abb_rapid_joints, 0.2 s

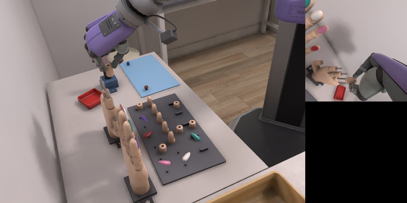R joints 18 96 219 -37 -67 13, 750 -353 1018, -29 -40 -87, 81 -58 -1, 0, tips 15 34 122, 16 60 122, 7 33 71, -8 28 64, -17 31 56. Torso joints 630. Base. Camera 1126 35 1312, -64 -47 -61, -52 85 -11
MoveAbsJ [18.4,95.9,218.6,-36.8,-67.5,12.5], vmax, fine, tool0;
g_MoveTo 0.0;
Set_thumb [14.9,33.6,121.7];
Set_index [16.0,60.2,121.9];
Set_middle [6.8,32.7,70.5];
Set_ring [-7.9,28.5,64.4];
Set_little [-16.9,31.0,56.2];
Set_torso [630.0];
Set_base [0.0,0.0,0.0];

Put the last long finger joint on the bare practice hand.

MoveAbsJ [20.2,96.2,228.9,-36.2,-66.4,10.8], vmax, fine, tool0;
g_MoveTo 0.3;
Set_thumb [16.3,48.0,116.3];
Set_index [18.0,46.5,118.1];
Set_middle [6.7,32.3,71.2];
Set_ring [-8.1,28.5,63.0];
Set_little [-16.0,30.8,57.8];
Set_base [0.2,0.1,0.0];
